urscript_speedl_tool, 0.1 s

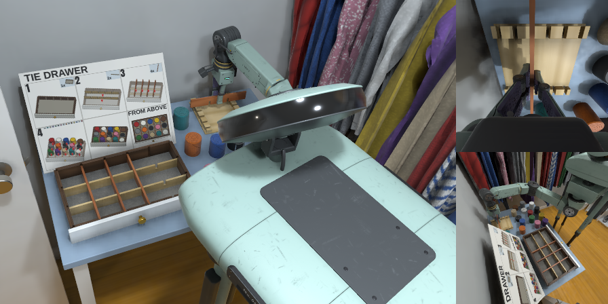R 87 992 1223, 0 100 0, 37 0 -93, 5. Base. Camera 1056, 9 72 69, 99 -12 0

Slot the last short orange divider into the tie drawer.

speedl(in_tool([-0.031, 0.173, -0.116, 0.01, 0.00, 0.46]), a=5)
rq_move(255)
set_base([0.000, 0.000, 0.00])
